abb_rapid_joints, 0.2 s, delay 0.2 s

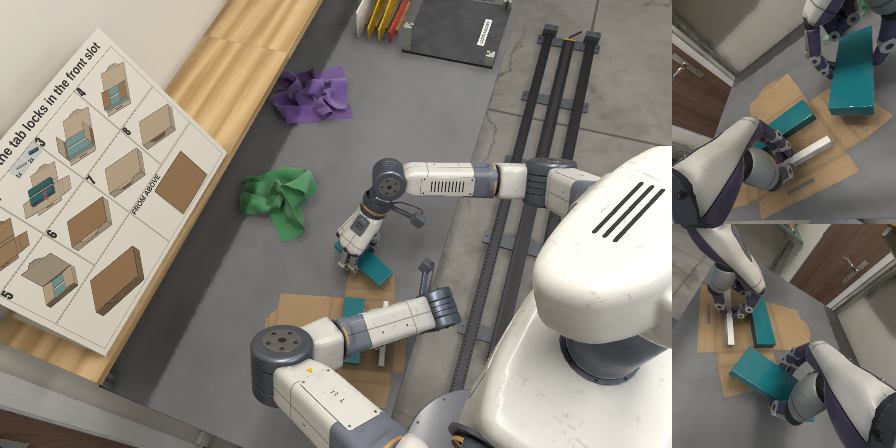R joints 28 36 -41 94 72 -68 -51, 485 -132 56, 0 0 -100, 15 99 0, 41, tips 15 19 124, 24 76 125, 6 75 125, -10 43 56, -22 42 51. L joints 68 -2 -123 104 42 -100 154, 350 -23 23, 0 0 -100, -84 -54 0, 6, tips 15 -35 124, 24 -56 125, 7 -57 125, -10 -43 56, -22 -42 51. Torso joints 810. Base. Camera 136 263 1132, 37 -35 -86, -79 -61 -9
T_ROB_R: MoveAbsJ [27.6,35.7,-41.4,94.5,71.7,-68.2,-50.6], vmax, fine, tool0;
T_ROB_R: g_MoveTo 41.5;
T_ROB_R: Set_thumb [15.2,19.1,124.1];
T_ROB_R: Set_index [23.6,75.7,125.4];
T_ROB_R: Set_middle [5.9,75.5,125.1];
T_ROB_R: Set_ring [-10.0,43.0,55.9];
T_ROB_R: Set_little [-21.8,41.7,51.0];
T_ROB_L: MoveAbsJ [68.1,-2.2,-123.1,103.8,41.8,-100.1,154.1], vmax, fine, tool0;
T_ROB_L: g_MoveTo 6.2;
T_ROB_L: Set_thumb [15.2,-35.2,123.8];
T_ROB_L: Set_index [24.1,-56.0,125.3];
T_ROB_L: Set_middle [6.5,-56.8,125.0];
T_ROB_L: Set_ring [-10.1,-42.9,55.9];
T_ROB_L: Set_little [-21.9,-41.7,51.1];
Set_torso [809.7];
Set_base [0.0,0.0,0.0];

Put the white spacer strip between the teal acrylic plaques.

T_ROB_R: MoveAbsJ [27.6,35.8,-41.4,94.6,71.7,-68.3,-50.4], vmax, fine, tool0;
T_ROB_R: g_MoveTo 26.9;
T_ROB_R: Set_thumb [16.9,42.1,118.2];
T_ROB_R: Set_index [22.7,64.7,123.4];
T_ROB_R: Set_middle [5.6,63.6,121.4];
T_ROB_R: Set_ring [-10.1,43.2,55.6];
T_ROB_R: Set_little [-21.4,41.7,51.0];
T_ROB_L: MoveAbsJ [67.4,-1.9,-122.9,103.4,41.0,-100.2,153.8], vmax, fine, tool0;
T_ROB_L: g_MoveTo 16.1;
T_ROB_L: Set_thumb [14.9,-29.1,124.3];
T_ROB_L: Set_index [24.3,-61.5,125.2];
T_ROB_L: Set_middle [6.6,-62.3,124.9];
T_ROB_L: Set_ring [-10.2,-43.2,55.6];
T_ROB_L: Set_little [-21.3,-40.9,51.3];
Set_base [0.1,-0.1,0.0];
